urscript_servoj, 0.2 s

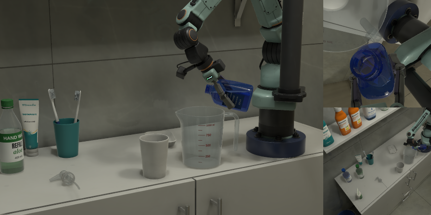R joints -64 25 -23 121 -38 70 74, 102 177 185, -50 -36 -79, 7 -92 37, 44. Camera -149 1534 477, 30 -93 -23, -95 -31 -1
servoj([-1.1133, 0.4422, -0.3940, 2.1115, -0.6624, 1.2193, 1.2943])
rq_move(133)

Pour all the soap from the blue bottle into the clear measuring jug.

servoj([-0.9490, 0.5426, -0.2689, 2.0402, -0.8699, 1.2969, 1.4627])
rq_move(159)
